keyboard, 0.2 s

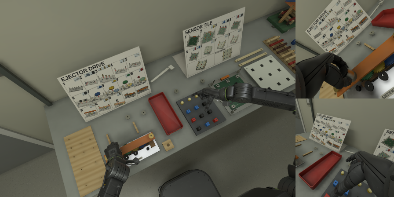R 256 777 329, -41 87 -29, -59 0 81, 61, tips 13 -11 103, 13 89 104, 5 37 62, -9 34 56, -18 33 50. L -142 840 101, 0 100 0, 44 0 -90, 23, tips 12 -22 104, 20 -57 105, 5 -57 104, -8 -34 53, -18 -33 48. Base. Camera 940, 0 91 41, 100 0 0

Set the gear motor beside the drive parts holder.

R> x1 L> r6 x15 thumb 0 -2 0 index 0 1 0 middle 0 1 0 ring 0 0 -1 little 0 0 -1
